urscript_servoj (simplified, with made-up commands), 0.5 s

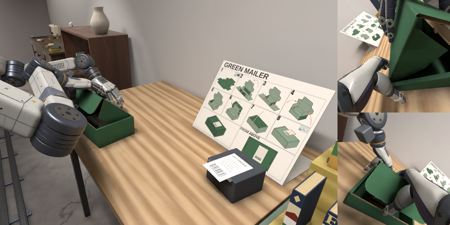R joints 50 32 -75 126 6 -91 75, 492 -47 924, 27 2 -96, 96 8 27, 96, tips 15 -11 123, 21 107 123, 4 108 125, -13 107 122, -28 103 103. L joints 44 19 -45 78 66 -65 -35, 597 27 849, 2 -8 -100, -36 93 -9, 96, tips 15 11 123, 20 -103 125, 4 -104 125, -13 -104 122, -28 -103 103. Torso joints 713. Base. Camera 209 -900 1293, 56 70 -44, 78 -63 0
right: servoj([0.8758, 0.5514, -1.3116, 2.1946, 0.1109, -1.5901, 1.3035])
right: rq_move(0)
right: set_thumb([0.015, -0.011, 0.123])
right: set_index([0.021, 0.107, 0.123])
right: set_middle([0.004, 0.108, 0.125])
right: set_ring([-0.013, 0.107, 0.122])
right: set_little([-0.028, 0.103, 0.103])
left: servoj([0.7742, 0.3396, -0.7911, 1.3689, 1.1479, -1.1376, -0.6107])
left: rq_move(0)
left: set_thumb([0.015, 0.011, 0.123])
left: set_index([0.020, -0.103, 0.125])
left: set_middle([0.004, -0.104, 0.125])
left: set_ring([-0.013, -0.104, 0.122])
left: set_little([-0.028, -0.103, 0.103])
set_torso([0.713])
set_base([0.000, 0.000, 0.0000])

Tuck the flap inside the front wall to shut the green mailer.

right: servoj([0.8693, 0.5554, -1.3430, 2.1318, -0.0064, -1.5013, 1.3329])
right: rq_move(7)
right: set_thumb([0.017, -0.003, 0.125])
right: set_index([0.021, 0.104, 0.124])
right: set_middle([0.004, 0.106, 0.126])
right: set_little([-0.028, 0.104, 0.102])
left: servoj([0.7708, 0.3409, -0.7934, 1.3744, 1.1526, -1.1375, -0.6233])
left: set_thumb([0.015, 0.011, 0.124])
left: set_index([0.025, -0.107, 0.123])
left: set_middle([0.003, -0.104, 0.126])
left: set_little([-0.028, -0.103, 0.104])
set_base([0.000, 0.000, -0.0002])
